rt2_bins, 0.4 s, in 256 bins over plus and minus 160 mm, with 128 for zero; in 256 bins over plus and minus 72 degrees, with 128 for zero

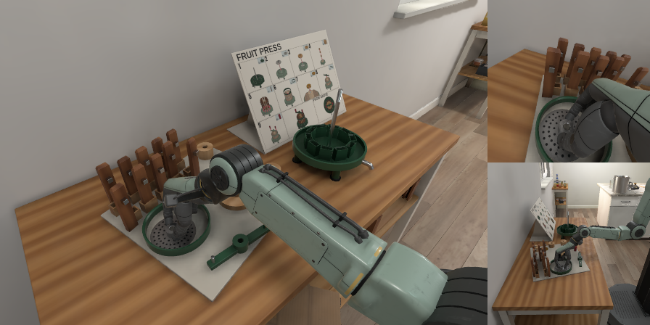R 636 107 30, 6 34 -94, 99 -16 1, 11, tips 20 35 148, 20 79 150, 8 53 82, -13 49 73. Base. Camera 231 245 518, 60 -51 -61, -66 -75 -1

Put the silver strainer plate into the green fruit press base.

0 128 128 145 128 128 128 255 129 131 128 129 125 128 128 129 125 128 129 125 128 128 128
